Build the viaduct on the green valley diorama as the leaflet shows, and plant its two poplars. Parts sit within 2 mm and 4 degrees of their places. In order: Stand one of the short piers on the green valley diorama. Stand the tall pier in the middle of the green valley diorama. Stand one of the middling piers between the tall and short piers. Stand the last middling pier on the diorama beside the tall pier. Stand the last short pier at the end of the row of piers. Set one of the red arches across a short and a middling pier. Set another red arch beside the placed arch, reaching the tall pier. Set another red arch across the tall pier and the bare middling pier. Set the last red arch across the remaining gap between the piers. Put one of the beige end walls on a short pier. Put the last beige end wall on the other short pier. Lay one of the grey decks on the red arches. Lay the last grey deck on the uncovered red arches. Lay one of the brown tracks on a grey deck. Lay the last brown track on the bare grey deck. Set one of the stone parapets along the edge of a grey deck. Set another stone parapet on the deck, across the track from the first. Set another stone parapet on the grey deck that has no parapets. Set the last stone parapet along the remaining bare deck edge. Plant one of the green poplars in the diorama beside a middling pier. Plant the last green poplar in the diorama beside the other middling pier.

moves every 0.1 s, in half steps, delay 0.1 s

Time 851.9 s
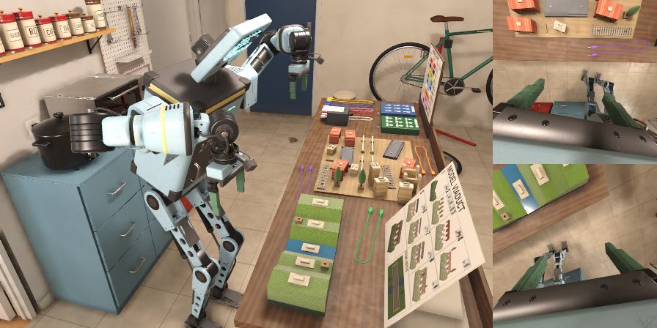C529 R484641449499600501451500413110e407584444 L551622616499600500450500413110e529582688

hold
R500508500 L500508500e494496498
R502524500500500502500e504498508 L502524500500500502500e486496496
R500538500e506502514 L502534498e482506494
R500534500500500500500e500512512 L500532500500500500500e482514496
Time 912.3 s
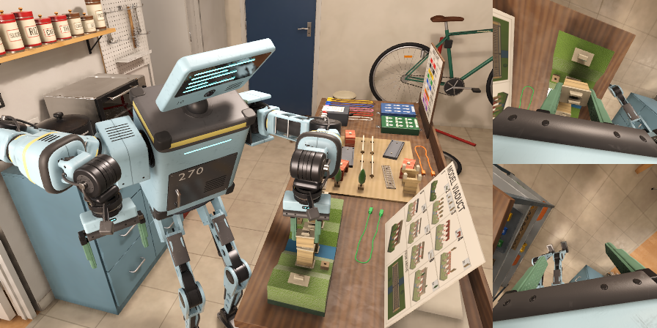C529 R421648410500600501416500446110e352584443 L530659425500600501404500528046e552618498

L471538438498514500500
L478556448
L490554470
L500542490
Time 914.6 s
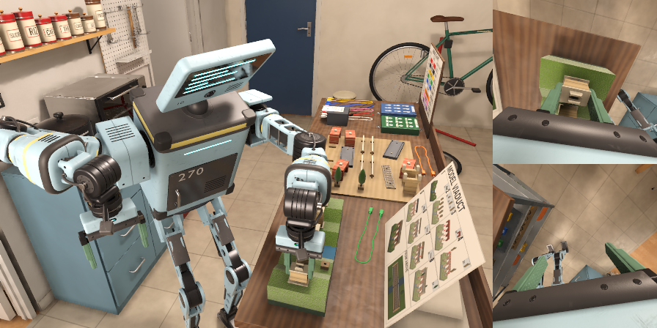C529 R421648410500600501416500446110e352585443 L527677417500600501406499533046e544626492

hold
hold
L500504500502500500515
hold
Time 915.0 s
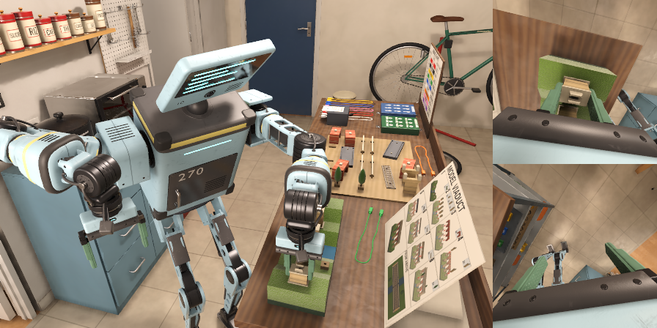C529 R421648410500600501416500446110e352585443 L527678417500600501406499533047e544626492

L500502500500500500500
hold
L502492500
L500480500
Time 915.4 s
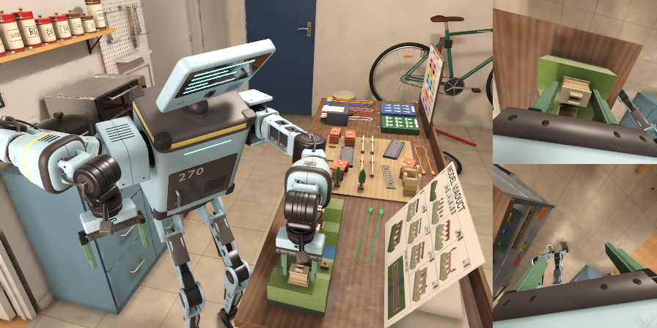C529 R421648410500600501416500446110e352585443 L527677417500600501406499533061e544626492

L506460506
L516438518
L536434540
L559448568500502500500e582476557
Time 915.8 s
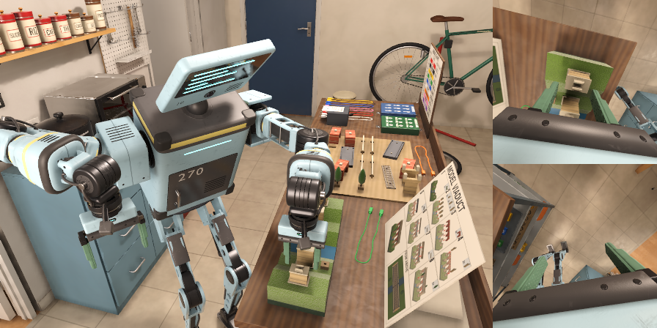C529 R421648409500600501416500446110e352585443 L531666421500600501406499533061e549621495

L575472587500504500500e599488577
L583490595e597500587
L581500595502504502500
L581506595
